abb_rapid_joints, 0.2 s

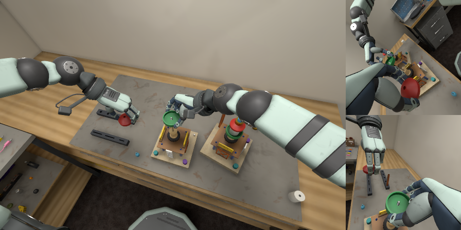R joints 127 30 60 102 19 -26 -26, 469 33 248, -37 41 -83, 74 67 0, 34, tips 12 8 104, 12 72 106, 5 38 54, -8 35 48. L joints 164 31 9 114 -7 -48 -78, 423 174 248, 0 0 -100, -14 99 0, 42, tips 12 -9 104, 20 -63 105, 5 -64 105, -8 -36 47. Torso joints 680. Base. Camera 219 -87 675, 50 23 -83, 32 -94 -7
T_ROB_R: MoveAbsJ [127.1,29.7,60.4,101.8,19.0,-26.2,-25.8], vmax, fine, tool0;
T_ROB_R: g_MoveTo 33.7;
T_ROB_R: Set_thumb [12.2,8.3,104.4];
T_ROB_R: Set_index [12.4,71.5,105.8];
T_ROB_R: Set_middle [5.3,37.7,54.4];
T_ROB_R: Set_ring [-8.1,35.1,48.4];
T_ROB_L: MoveAbsJ [164.3,31.4,8.6,113.6,-6.7,-47.7,-77.9], vmax, fine, tool0;
T_ROB_L: g_MoveTo 41.9;
T_ROB_L: Set_thumb [12.4,-8.9,104.4];
T_ROB_L: Set_index [19.9,-63.3,105.3];
T_ROB_L: Set_middle [5.1,-63.6,105.1];
T_ROB_L: Set_ring [-8.3,-35.5,47.4];
Set_torso [680.0];
Set_base [0.0,0.0,0.0];

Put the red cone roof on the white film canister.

T_ROB_R: MoveAbsJ [126.8,29.6,60.2,101.8,18.7,-25.8,-26.0], vmax, fine, tool0;
T_ROB_R: g_MoveTo 18.5;
T_ROB_R: Set_thumb [12.4,15.4,104.2];
T_ROB_R: Set_index [13.5,64.1,105.6];
T_ROB_R: Set_middle [5.3,37.8,54.4];
T_ROB_R: Set_ring [-8.1,35.2,48.3];
T_ROB_L: g_MoveTo 27.0;
T_ROB_L: Set_thumb [12.7,-21.8,103.3];
T_ROB_L: Set_index [19.8,-57.6,104.5];
T_ROB_L: Set_middle [5.0,-57.2,104.1];
T_ROB_L: Set_ring [-8.3,-35.6,47.4];
